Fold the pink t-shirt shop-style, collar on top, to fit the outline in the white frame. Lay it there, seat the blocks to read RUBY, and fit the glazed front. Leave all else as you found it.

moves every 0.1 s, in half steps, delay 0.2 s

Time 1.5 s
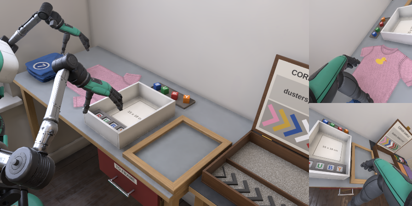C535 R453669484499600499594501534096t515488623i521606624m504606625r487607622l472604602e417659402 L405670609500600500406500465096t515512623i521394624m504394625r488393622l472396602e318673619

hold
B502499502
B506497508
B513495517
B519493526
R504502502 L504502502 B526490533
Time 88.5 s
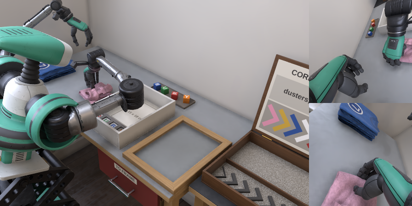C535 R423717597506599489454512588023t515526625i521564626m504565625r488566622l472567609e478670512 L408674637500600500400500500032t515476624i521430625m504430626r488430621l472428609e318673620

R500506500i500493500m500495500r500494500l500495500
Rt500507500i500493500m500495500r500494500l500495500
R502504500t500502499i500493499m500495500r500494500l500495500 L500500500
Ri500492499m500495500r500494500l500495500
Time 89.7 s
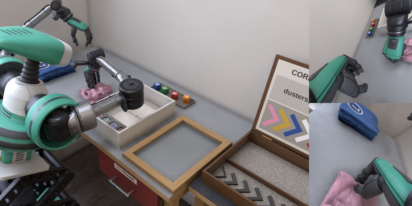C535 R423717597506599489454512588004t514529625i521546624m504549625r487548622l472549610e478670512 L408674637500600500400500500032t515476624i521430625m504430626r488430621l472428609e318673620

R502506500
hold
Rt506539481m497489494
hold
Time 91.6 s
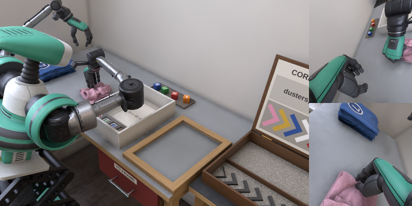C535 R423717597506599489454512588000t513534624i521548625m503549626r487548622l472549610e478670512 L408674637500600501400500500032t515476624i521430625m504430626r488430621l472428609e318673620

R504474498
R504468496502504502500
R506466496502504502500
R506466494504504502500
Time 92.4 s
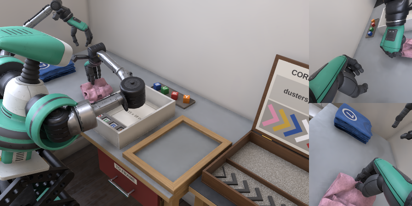C535 R425706596504600492457509590000t513535624i521548625m503549626r487548622l472549610e480666508 L408674637500600500400500500032t515476624i521430625m504430626r488430621l472428609e318673620

R506480492
R504488496500502500500
hold
hold
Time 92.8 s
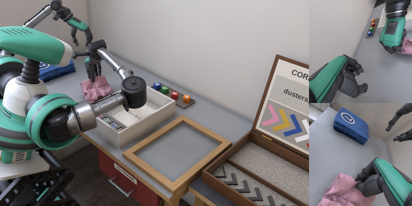C535 R426701594503600494458507590000t513535624i521548625m503549626r487548622l472549610e481665506 L408674637500600500400500500032t515476624i521430625m504430626r488430621l472428609e318673620

hold
hold
hold
hold
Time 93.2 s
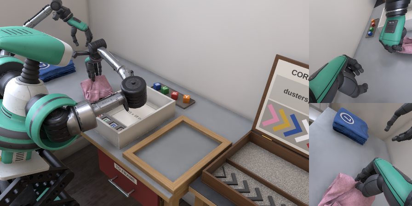C535 R426701594503600493458507591000t513535624i521548625m503549626r487548622l472549610e481665506 L408674637500600500400500500032t515476624i521430625m504430626r488430621l472428609e318673620

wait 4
R502492496502502500500
R504482494
R506474492504502502500
R506472492504504502500
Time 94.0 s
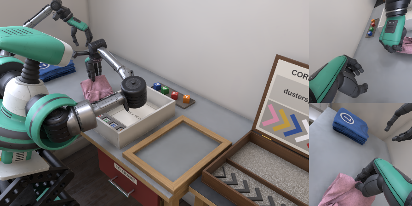C535 R427701594503600494459507591000t513535624i521548625m503549626r487548622l472549610e481664505 L408674637500600500400500500032t515476624i521430625m504430626r488430621l472428609e318673620

R508470492
R508468492502504502500
R508466492504504502500
R507464490504504502500
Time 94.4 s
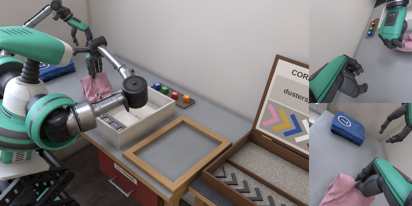C535 R428695592502600496461504592000t513535624i521548625m503549626r487548622l472549610e482663503 L408674637500600500400500500032t515476624i521430625m504430626r488430621l472428609e318673620

R507462490504504502500
R508460492504506502500
R506458492502506500500
R506458492500506500500e496474494
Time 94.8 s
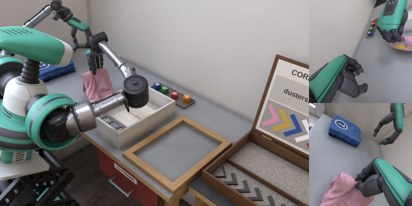C535 R429688591500600499463501593000t513535624i521548625m503549626r487548622l472549610e483660500 L408674637500600500400500500032t515476624i521430625m504430626r488430621l472428609e318673620

R506458494500506500500e496472492
R506458494500506500500e496480496
R506460494500506500500e496484498
R506462496500506500500e496482496
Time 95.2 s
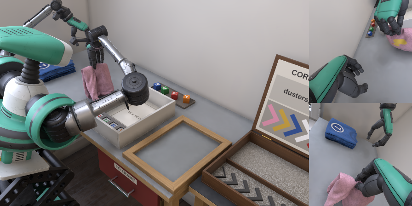C535 R431679589500600500468500595000t513535624i521548625m503549626r487548622l472549610e482656499 L408674637500600500400500500032t515476624i521430625m504430626r488430621l472428609e318673620

R506464496500506500500
R504466496
R504466496500504500500
R502470498500504500500
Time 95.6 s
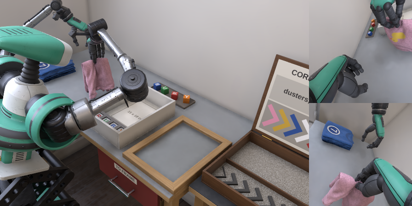C535 R432672588500600500471500596000t513535624i521548625m503549626r487548622l472549610e481652498 L408674637500600500400500500032t515476624i521430625m504430626r488430621l472428609e318673620

R502474498500504500500
R502478498500504500500
R502486498
hold
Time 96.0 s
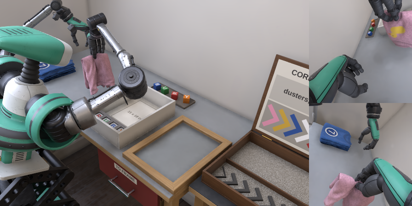C535 R433666588500600500474500597000t513535624i521548625m503549626r487548622l472549610e480650499 L408674637500600500400500500032t515476624i521430625m504430626r488430621l472428609e318673620

hold
hold
hold
hold
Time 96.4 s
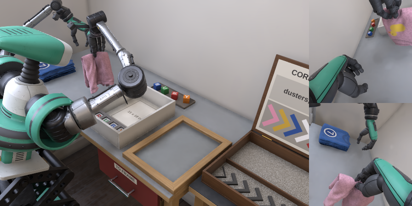C535 R433665588500600500475500597000t513535624i521548625m503549626r487548622l472549610e480650499 L408674637500600500400500500032t515476624i521430625m504430626r488430621l472428609e318673620

hold
hold
hold
hold
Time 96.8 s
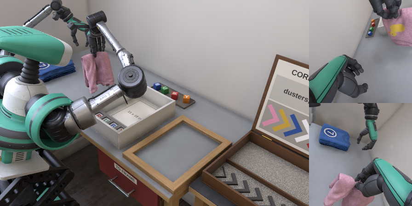C535 R433665588500600500475500597000t513535624i521548625m503549626r487548622l472549610e480650499 L408674637500600500400500500032t515476624i521430625m504430626r488430621l472428609e318673620

hold
hold
hold
hold
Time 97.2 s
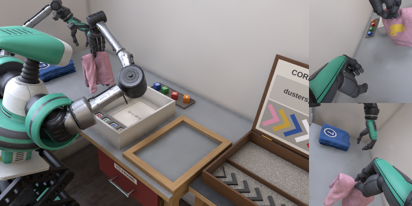C535 R433665588500600500475500597000t513535624i521548625m503549626r487548622l472549610e480650499 L408674637500600500400500500032t515476624i521430625m504430626r488430621l472428609e318673620

hold
hold
hold
hold
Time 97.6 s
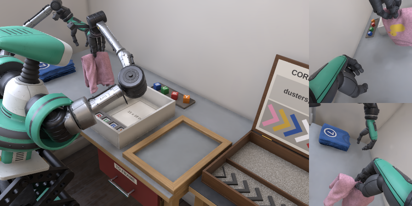C535 R433665588500600500475500597000t513535624i521548625m503549626r487548622l472549610e480650499 L408674637500600500400500500032t515476624i521430625m504430626r488430621l472428609e318673620

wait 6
R502494502502502500500
R506490504506506500500
R510486503508508500500
R510486503508508500500
R510486505508508502500
R512486505510510501500
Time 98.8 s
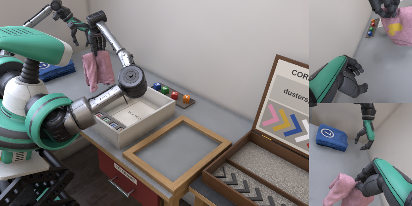C535 R434663589500600504478496598000t513535624i521548625m503549626r487548622l472549610e480649497 L408674637500600500400500500032t515476624i521430625m504430626r488430621l472428609e318673620

R514486505510510501500
R514484505510510499500
R514484505510510499500
R514484505512512501500
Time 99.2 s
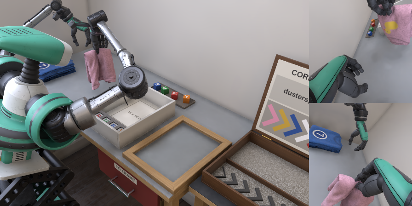C535 R437661590500599511485490598000t512535624i521548625m503549626r487548622l472549610e481649495 L408674637500600500400500500032t515476624i521430625m504430626r488430621l472428609e318673620

R516486505512512501500
R518484505514512501500
R518486507514512499500
R518484507514514501500
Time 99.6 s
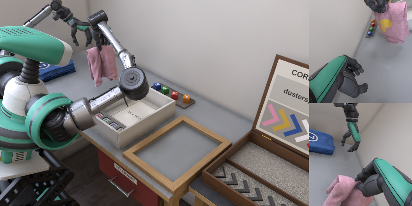C535 R440658592501598518493482598000t512536624i521548625m503550627r487548622l472549610e482649492 L408674637500600500400500500032t515476624i521430625m504430626r488430621l472428609e318673620

R520486505512514501500
R520486505514514501500
R522488507514514499500
R524490507514514499500
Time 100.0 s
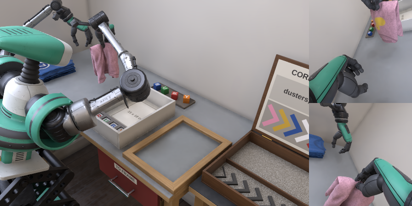C535 R444655593502596527502473596000t512536624i521548625m503550627r487548622l472549610e483649490 L408674637500600500400500500032t515476624i521430625m504430626r488430621l472428609e318673620

R524490507514514499500
R524492507516514499500
R524492505516516497500m503486492e503498484
R524494505514516495500e503496482
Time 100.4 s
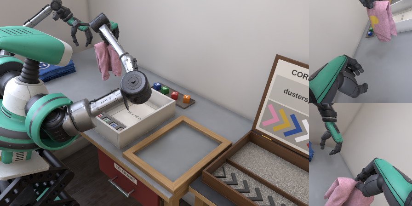C535 R449653595505593536511463592000t512536624i521548625m503550627r487548622l472549610e484649487 L408674637500600500400500500032t515476624i521430625m504430626r488430621l472428609e318673620

R526494505514516495500
R528494505516514495500
R528494503516514495500
R528494503514516493500
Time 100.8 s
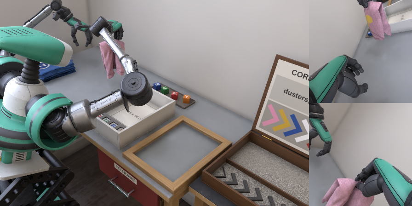C535 R455651597512588545520453586000t511536623i521548625m502550627r487548622l472549610e485649484 L408674637500600500400500500032t515476624i521430625m504430626r488430621l472428609e318673620

R530494502514516493500
R530494502516516495500
R530496500516514495500
R530498500514514495500
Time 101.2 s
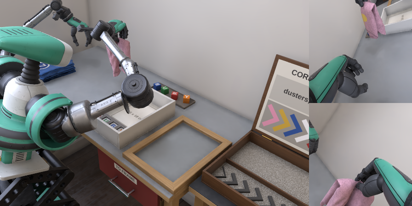C535 R461650597521583552526444579000t511536623i521548625m502550627r487548622l472549610e485650482 L408674637500600500400500500032t515476624i521430625m504430626r488430621l472428609e318673620

R530498502514516493500
R530496502514516495500
R530496502514514495500
R532498502514514495500
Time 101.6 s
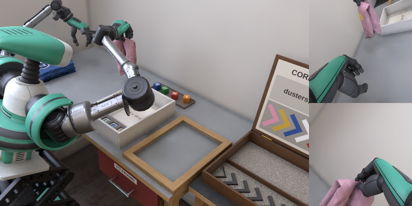C535 R468650598530576557531435570000t511537623i521548625m502550627r487548622l472549610e486652482 L408674637500600500400500500032t515476624i521430625m504430626r488430621l472428609e318673620

R530500502514514493500t509537481
R528500505514514493500
R526500505514514493500
R526502505514512493500
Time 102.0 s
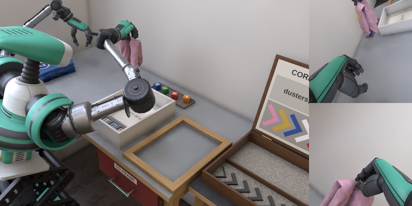C535 R474649599538570561535428560000t511537623i521548625m502551627r487548622l472549610e487654482 L408674637500600500400500500032t515476624i521430625m504430626r488430621l472428609e318673620

R526502505514510491500
R526500505514510491500
R524500505512510491500
R522502505512508491500e500502502
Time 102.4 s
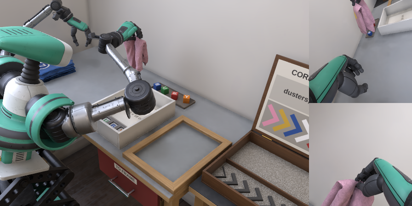C535 R480649600546562564536421550000t511537623i521548625m502551627r487548622l472549610e487656482 L408674637500600500400500500032t515476624i521430625m504430626r488430621l472428609e318673620

R518502507509506489500e492468496
R518502507509506489500e477428487
R512500507510506491500e460398492
R518504505510508493500e446392497
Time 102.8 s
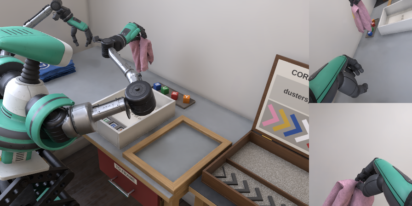C535 R485649602553554565533416543000t510537623i521548625m502551628r487548622l472549610e486650482 L408674637500600500400500500032t515476624i521430625m504430626r488430621l472428609e318672620

R518498505510506493500e434392503
R522500501508506494500e432408509
R518502501506506494500e437428515
R516500501506508496500e445446519
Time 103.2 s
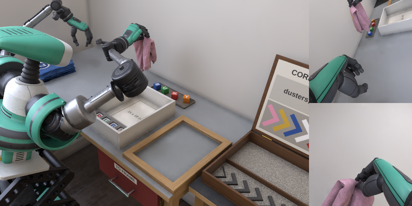C535 R489650603559546567530411535000t510538623i521548625m502551628r487548622l472549610e474630482 L408674637500600500400500500032t515476624i521430625m504430626r488430621l472428609e318673620

R510500501e465470514
Re486488505
hold
hold
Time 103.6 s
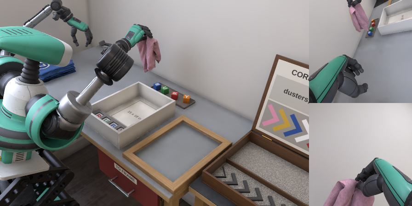C535 R492649603562542566529409531000t510538623i521548625m502551628r487548622l472549610e466623484 L408674637500600500400500500032t515476624i521430625m504430626r488430621l472428609e318673620

hold
hold
hold
hold
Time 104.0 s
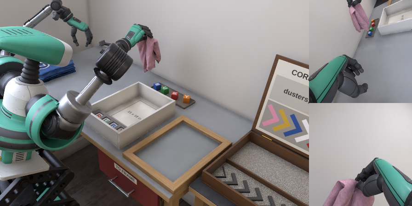C535 R492649603562542566529409531000t510538623i521548625m502551628r487548622l472549610e466623484 L408674637500600500400500500032t515476624i521430625m504430626r488430621l472428609e318673620

hold
hold
hold
hold
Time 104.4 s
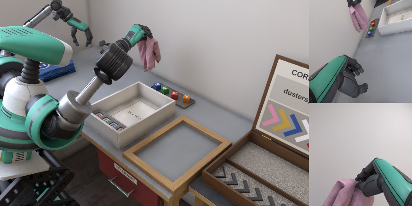C535 R492649603562543566529409531000t510538623i521548625m502551628r487548622l472549610e466623484 L408674637500600500400500500032t515476624i521430625m504430626r488430621l472428609e318673620

hold
hold
hold
hold
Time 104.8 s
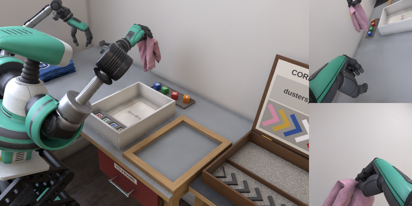C535 R492649603562543566529409531000t510538623i521548625m502551628r487548622l472549610e466623484 L408674637500600500400500500032t515476624i521430625m504430626r488430621l472428609e318673620

hold
hold
hold
hold
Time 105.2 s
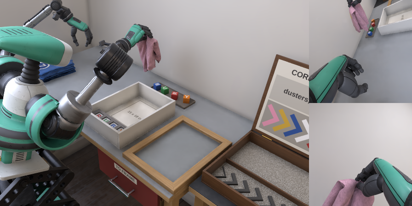C535 R492649603562543566529409531000t510538623i521548625m502551628r487548622l472549610e466623484 L408674637500600500400500500032t515476624i521430625m504430626r488430621l472428609e318673620

hold
hold
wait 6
R500498500498498502500
R500498498494498506500e509506489
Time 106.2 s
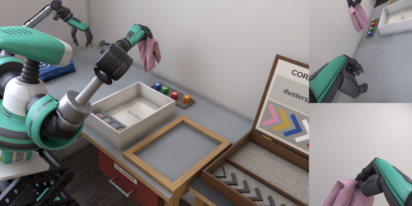C535 R492649603562543566529409531000t510538623i521548625m502551628r487548622l472549610e466623484 L408674637500600500400500500032t515476624i521430625m504430626r488430621l472428609e318673620

R500496498492498508500
R500496498491498511500e511508485
R502494500491496511500
R502496500489496513500e511508485
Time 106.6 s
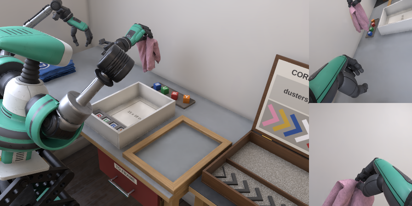C535 R492649603559549564533413536000t510538623i521548625m502551628r487548622l472549610e468624482 L408674637500600500400500500032t515476624i521430625m504430626r488430621l472428609e318673620

R500494498489496513500
R498496498489496513500e509508488
R498494498487496515500e513512489
R502496498485496517500e518516491
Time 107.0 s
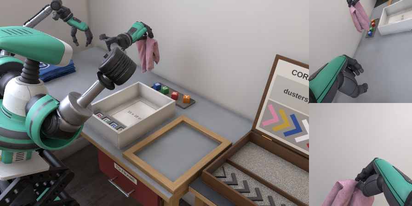C535 R492649602552559562540419543000t510538623i521548625m502551628r487548622l472549610e470625479 L408674637500600500400500500032t515476624i521430625m504430626r488430621l472428609e318673620

R502494498487496517500e516514491
R500498498487496515500e516516495
R500496500485496517500e514518499
R500496500485494517500e514518501
